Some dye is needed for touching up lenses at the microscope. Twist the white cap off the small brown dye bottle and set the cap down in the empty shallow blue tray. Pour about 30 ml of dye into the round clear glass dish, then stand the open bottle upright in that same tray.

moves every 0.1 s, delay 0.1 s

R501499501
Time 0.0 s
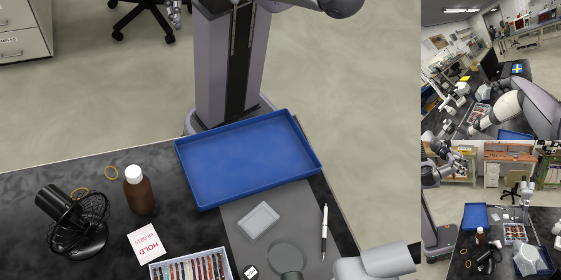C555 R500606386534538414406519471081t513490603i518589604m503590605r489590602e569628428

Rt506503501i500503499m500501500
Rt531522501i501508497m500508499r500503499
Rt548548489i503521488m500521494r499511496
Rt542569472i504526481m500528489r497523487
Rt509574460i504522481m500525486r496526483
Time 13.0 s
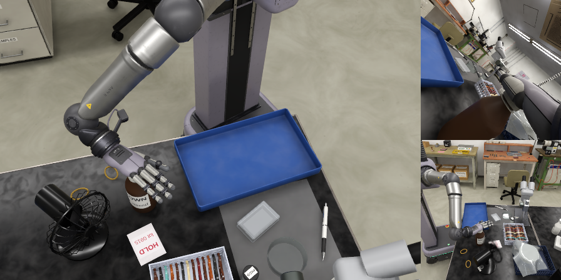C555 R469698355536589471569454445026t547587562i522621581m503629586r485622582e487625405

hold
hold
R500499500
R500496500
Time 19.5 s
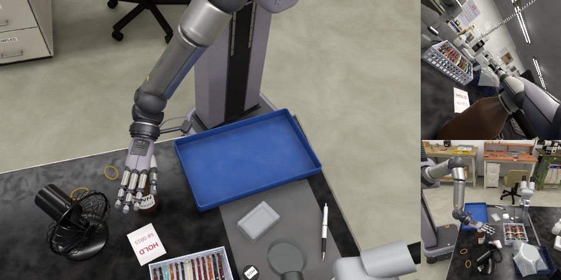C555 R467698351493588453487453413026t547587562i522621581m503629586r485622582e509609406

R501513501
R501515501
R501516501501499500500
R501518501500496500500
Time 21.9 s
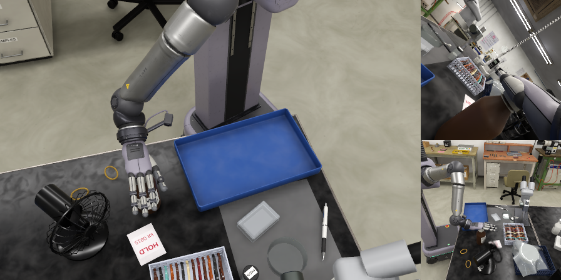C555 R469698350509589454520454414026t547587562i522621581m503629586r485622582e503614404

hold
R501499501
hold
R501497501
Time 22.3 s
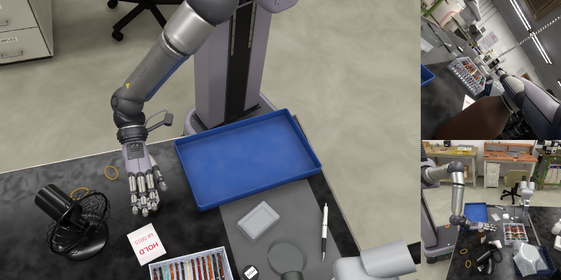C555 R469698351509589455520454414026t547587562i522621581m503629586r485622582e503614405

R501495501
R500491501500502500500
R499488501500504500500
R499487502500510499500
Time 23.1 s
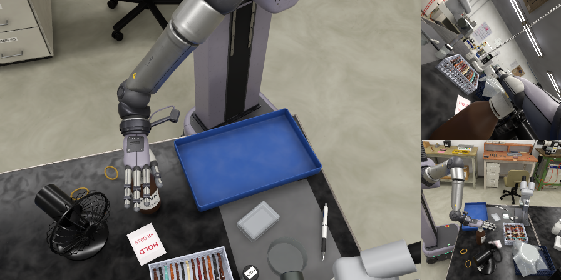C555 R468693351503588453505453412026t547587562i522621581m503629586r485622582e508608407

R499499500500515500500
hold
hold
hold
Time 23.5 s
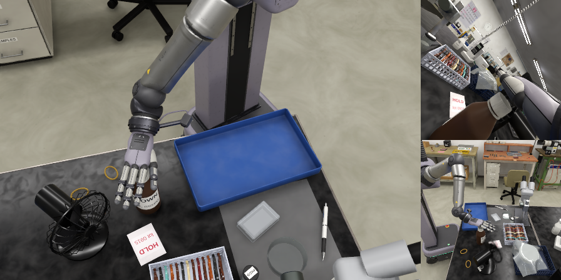C555 R467692351494588453487453413026t547587562i522621581m503629586r485622582e512606408

R500499501
hold
R500500501
R501503500
R503507500
R504511500
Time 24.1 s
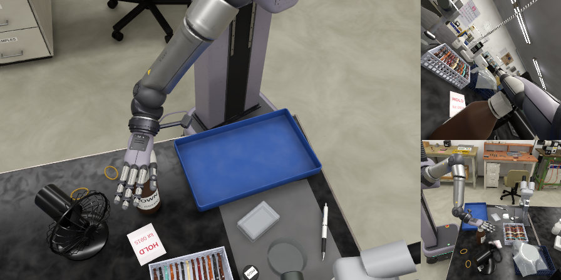C555 R467693351494588453487453413026t547587562i522621581m503629586r485622582e512607407

R505515500
R503516500
R502515501
R501513502
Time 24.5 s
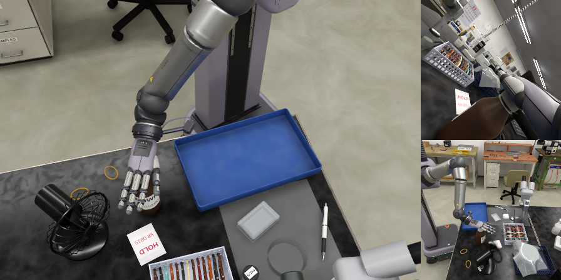C555 R468698350494588453487453413026t547587562i522621581m503629586r485622582e512610406

R500513503
R499515503
R499516502501500500500
R500516502501496500500
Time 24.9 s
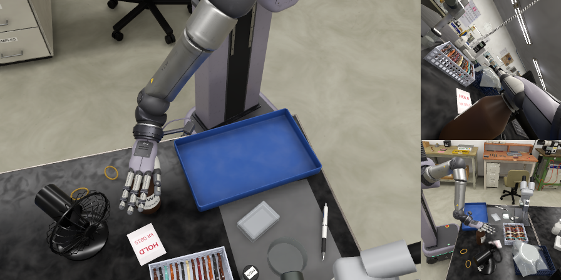C555 R469698351493588453488452413026t547587562i522621581m503629586r485622582e511611405

R501517502501491500500e492515494
R502518503500483500500e485519493
R502519504500477499500e480523492
R503520505500471499500
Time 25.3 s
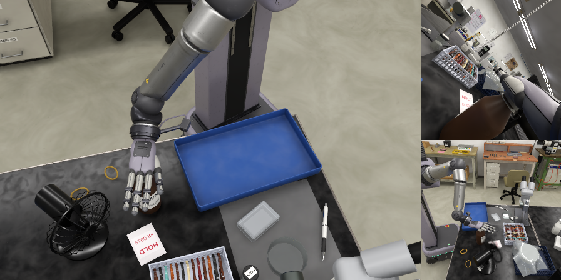C555 R469699351499588453499453412026t547587562i522621581m503629586r485622582e510613404

R502521505500469499500
R502522506499467499500
R501523506499467499500
R500524507500468499500
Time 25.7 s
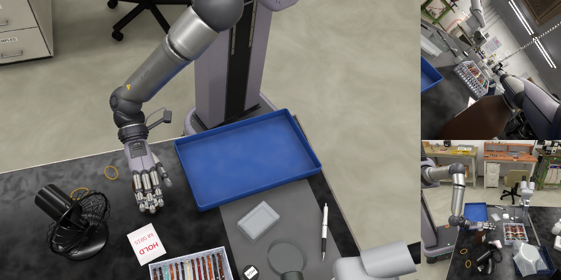C555 R472699353515588456530453417026t547587562i522621581m503629586r485622582e505618403

R499525506500470498500
R498526505500472498500
R497504495501504500500
hold
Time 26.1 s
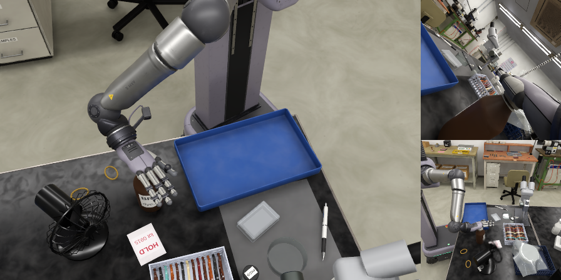C555 R473699355528589463556454431026t547587562i522621581m503629586r485622582e499625402

hold
hold
hold
R500505499
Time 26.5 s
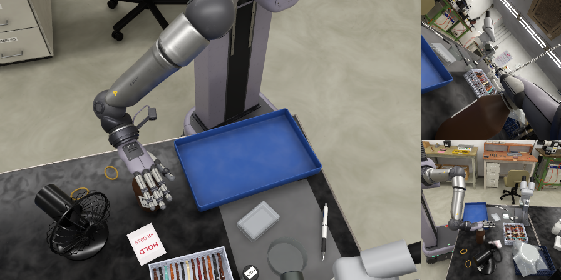C555 R472698353522589460546455424026t547587562i522621581m503629586r485622582e502621402

R500504499
R501503499
hold
R501501500
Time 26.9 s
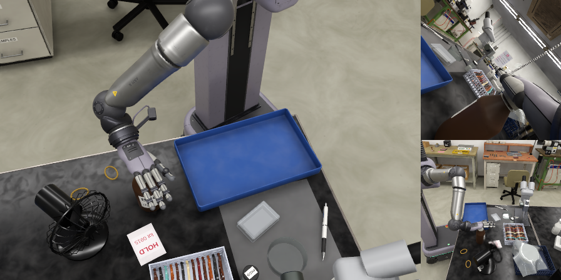C555 R472698353522589460546454424026t547587562i522621581m503629586r485622582e501621402

hold
R501500501
R501499501
hold
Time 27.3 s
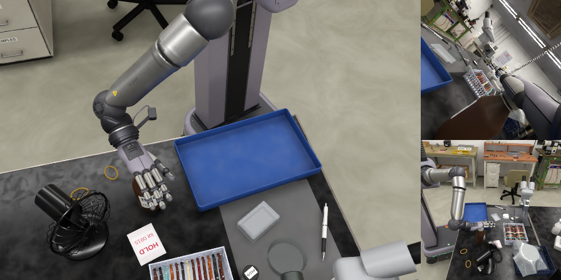C555 R472698353522589460546454424026t547587562i522621581m503629586r485622582e502621402

R501497500
R501495500
R500491500499502499500
R500488500499505499500
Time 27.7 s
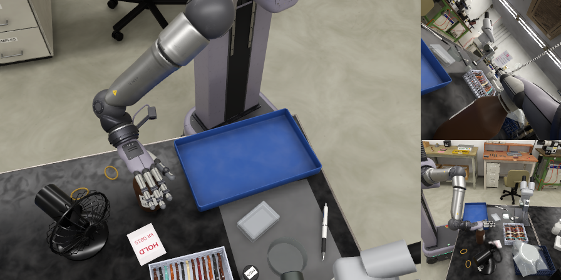C555 R472697353522589460546454424026t547587562i522621581m503629586r485622582e502620402

R499487499499512499500
R498488498500519499500
R497491496499528499500
R496494495499534499500
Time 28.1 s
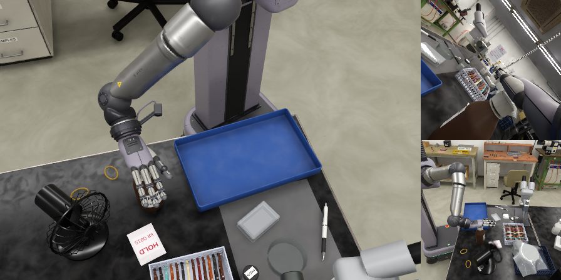C555 R471693352517588456533453418026t547587562i522621581m503629586r485622582e505616403

R496497496500536500500
R496498497500533500500
R497499499500525500500e523493503
R498499499500517500500
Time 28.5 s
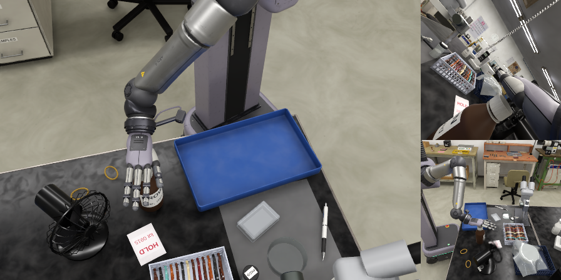C555 R469692351499588453498453412026t547587562i522621581m503629586r485622582e513610406

R499500500500510500500
hold
hold
hold
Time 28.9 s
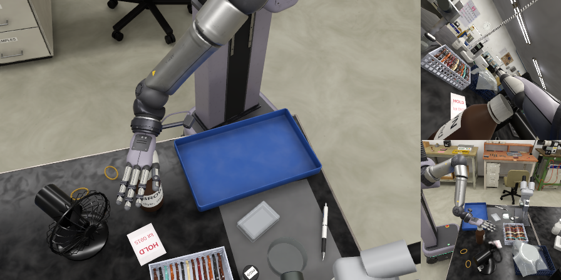C555 R469692350494588453487453413026t547587562i522621581m503629586r485622582e517609406

R500494502502500497500
R500488504505501493500
R499478507509503486500
R499471510512505480500
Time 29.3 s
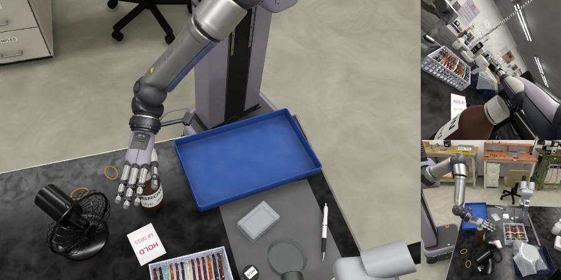C555 R469690351498590456484456412026t547587562i522621581m503629586r485622582e517607407

R498468512514506475500
R496469512515507472500e469464531
R495473512514507472500e469473527
R495478510513507473500e473484520
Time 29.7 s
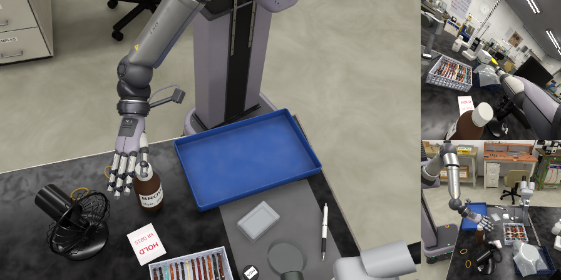C555 R468680355522593470468478408026t547587562i522621581m503629586r485622582e509594416

R496485509511505478500
R498490506508504484500
R499494504505502491500
hold
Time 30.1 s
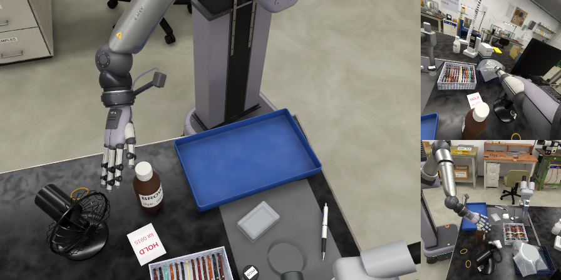C555 R468675358543588479459498409026t547587562i522621581m503629586r485622582e502589422

R501499501
hold
hold
hold
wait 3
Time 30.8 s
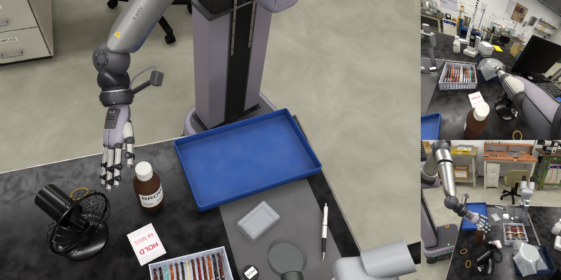C555 R467675358545587480459500409026t547587562i522621581m503629586r485622582e501589422

Rt503499501i500499501
Rt516484510i500492509m501494505r501493506
R501499500t517460525i499484515m501486512r502459519
Rt499437537i498477518m502473516r505423503
Rt463425532i498478514m501468513r506425470
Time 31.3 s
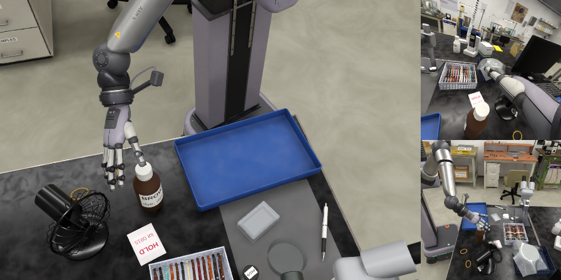C555 R468675358545587480459500409039t563562579i522610593m504619595r486595598e502589422

Rt454439518i499484509r505456456
Rt465463503m500488502r502488469
Rt483483498
Rt490493498r500500496
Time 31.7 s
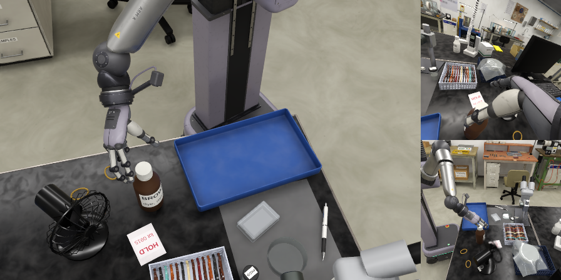C555 R468675358545587480459500409081t520494605i520589604m505591605r492534558e502589422

R501501501t494509500i500493500m500491500
R501503501i500488501m500488500
R501508501t499514500i500488500m500488500
R501512500t500510500i500490500m500488500
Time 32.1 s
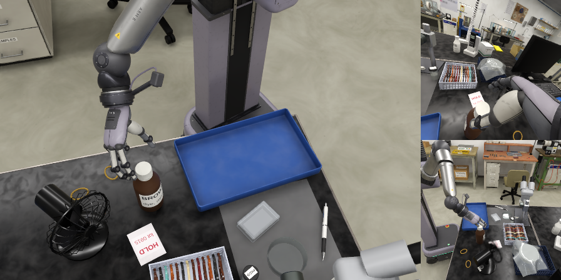C555 R468675358545587480459500409067t513500605i520578606m505580605r492534555e501590422

R501516500t500510500i500496500m500495500
R501517500t500503500i500498500m500498500
R501516501t500508500i500497500m500496500
R501512501t500499500i500498500m500497500
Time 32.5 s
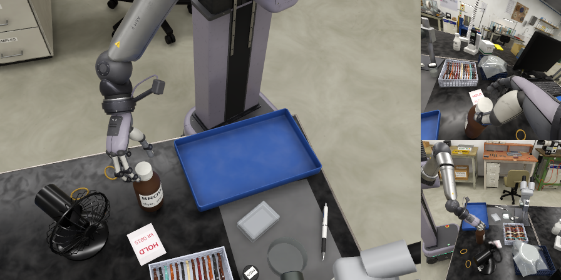C555 R468681358545587480459500409051t513509604i520572606m505573605r492534555e499592420

R500508501t500498500
hold
hold
hold
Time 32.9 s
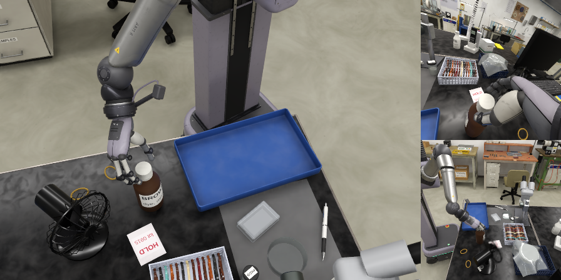C555 R468684358545587480459500409049t513509604i520570606m505570605r492534555e498593419

Rt500504500i500496500m500496500
Rt500505500m500495500
Ri500495500m500495500
Rt500504500i500495500m500495500
Rt500504500i500495500m500495500
Rt500504500i500494500m500495500
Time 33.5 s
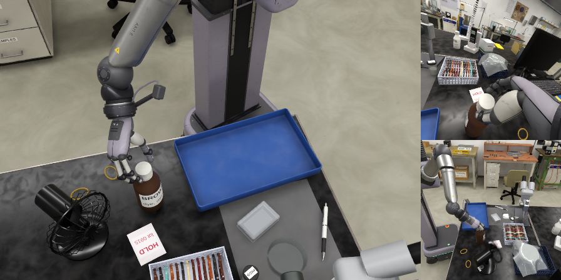C555 R468684358545587480459500409039t513513605i520565606m505565605r492534555e498593419

Rt500504500i500494500m500495500
Rt500504500i500494500m501500500
Rt500499500i500494500
Rt500507499i500496499m500496499
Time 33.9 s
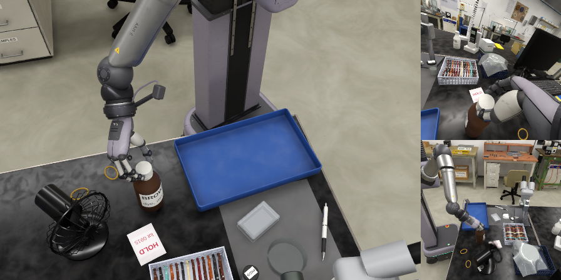C555 R468684358545587480459500409030t513517605i520559606m505560605r492534555e498593419

Rt502522494i499490497m499489497r500500498
Rt503532488i498486494m499484494
Ri498485495r500500498
Rt504531488i497484495m500484494r500500498
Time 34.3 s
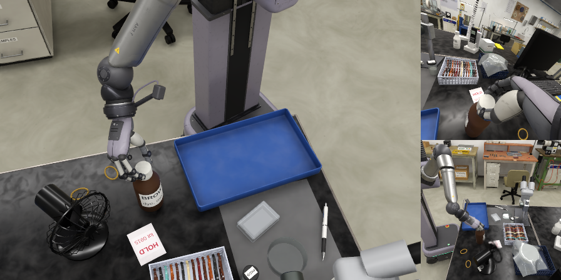C555 R468684358545587480459500409026t512519604i520557605m505559605r492534554e498594419

Ri497483495m500483494r500500498
Rt504531487i497483494r500500498
Rt504532486i498482493m499483493r500500498
Rt504533486r500500498
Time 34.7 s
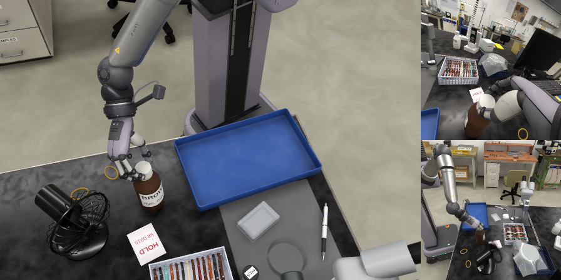C555 R468684358545587480459500409025t513520604i520557605m506559605r492534552e498593419

R501498501t504534485i498482493m499482492r500500498
R501494501500500501500r500500498
R501488501500500502500
R502478500501500503500
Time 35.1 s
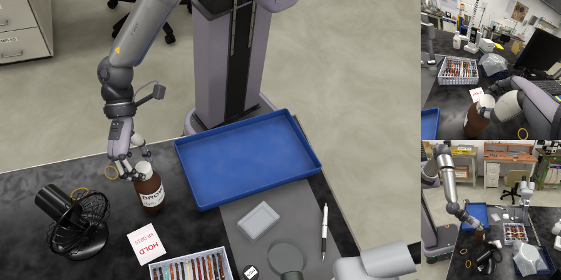C555 R468683358544587480459500409025t513520604i520556605m505558605r492534549e498593419

R505470501501500504500r500501499
R513469503502500504500
R523473505
R536482508501500502500
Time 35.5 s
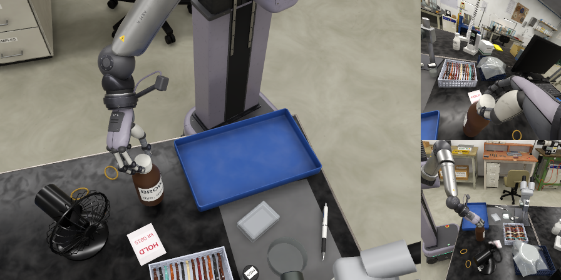C555 R469676358541589481459500409025t513520604i520556605m505558605r492535548e504589421

R545490509r500501499
R552496511
R553499512
R552500512
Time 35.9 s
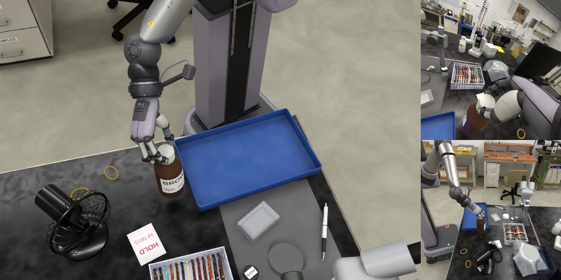C555 R483671361539590482459500409025t513520604i520556605m505558605r492536547e516584427

R549500511
R540500509
R529499507
R516499504
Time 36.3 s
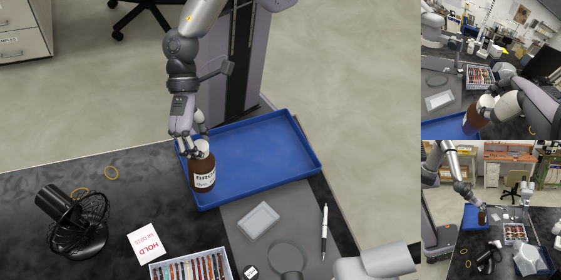C555 R499672364539590482459500409025t513520604i520556605m505558605r492536547e528582432

hold
hold
hold
hold
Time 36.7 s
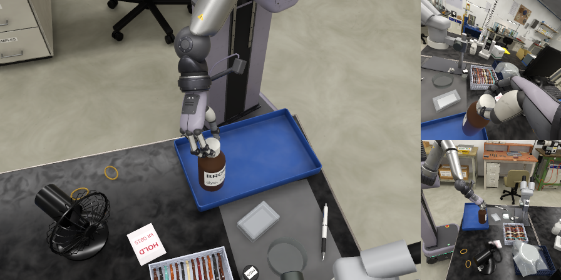C555 R503672365539590482459500409025t513520604i520556605m505558605r492536547e530582434

hold
R500502501
R500506500
R499513498
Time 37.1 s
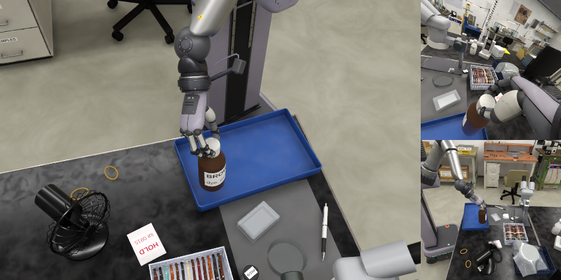C555 R503672365539590482459500409025t513520604i520556605m505558605r492536547e530582434

R499517496
R498518495499500500500
R498516495
R498512494
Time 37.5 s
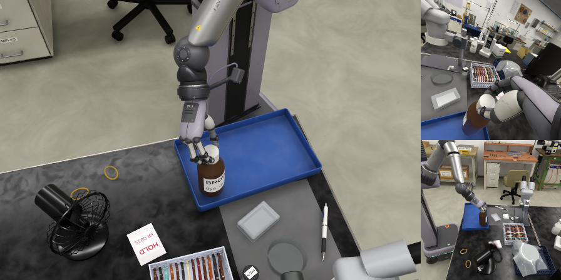C555 R503678364539590482459500409025t513520604i520556605m505558605r492536547e530585429

R498508494
R498504495
R498501496
R499500497
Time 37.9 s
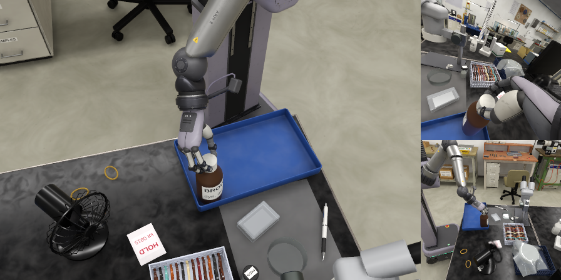C555 R502682361539590482459500409025t513520604i520556605m505558605r492536547e529588425

R499501498
R500501499
R500501500
hold
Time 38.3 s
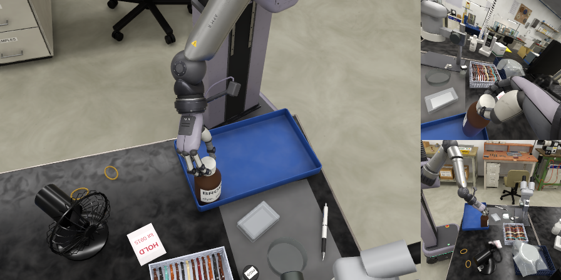C555 R501683360539590482459500409025t513520604i520556605m505558605r492536547e528589423

Rt503534485
hold
hold
hold
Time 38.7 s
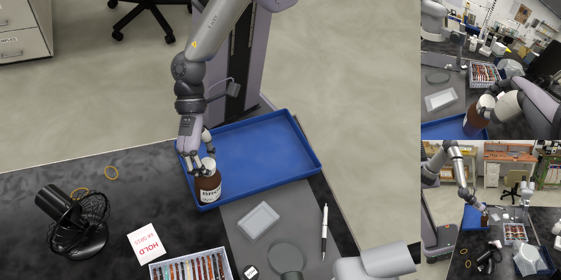C555 R501683360539590482459500409025t513520604i520556605m505558605r492536547e528589423

Rt502527491i498486496m500486495
Rt500509498i499495499m500495499
Rt500499500i500501500m500501500
Rt500498500i500502500m500502500
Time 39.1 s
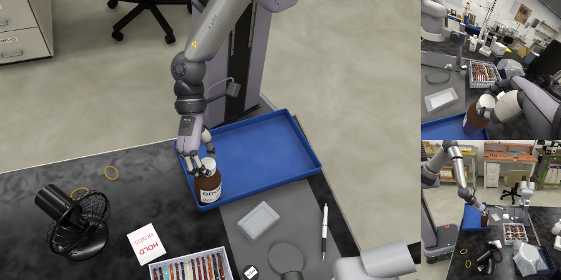C555 R501683360539590482459500409026t513519604i520557605m505559605r492536547e528589423

Rt500498500i500503500m500503500
Rt500497500i500504500m500504500
Rt500489500i500511500m500511500r500499504
Rt500485500i500515500m500515500r500498505
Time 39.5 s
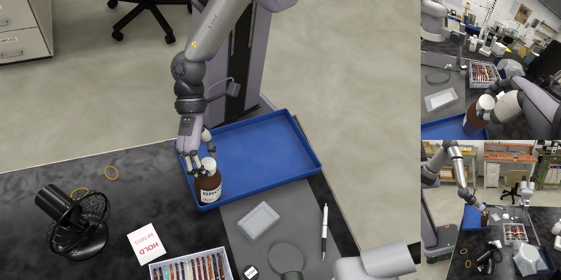C555 R501683360539590482459499409033t513516604i520560606m505562605r492536547e528589423

Rt500489500m500510500r500498506
Rt500495500r500499505
Rm500501500
Ri500501500r500500502
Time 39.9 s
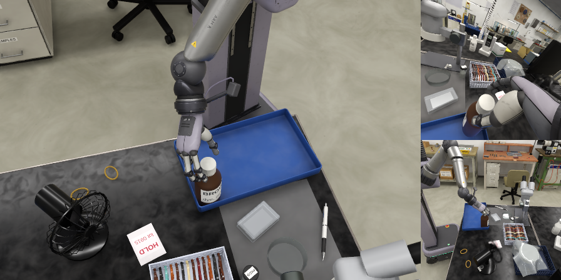C555 R501683360539590482459499409059t513503605i520574606m505575605r492534553e528589423

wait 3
R500497500
R500493500
R500487500
R501482501
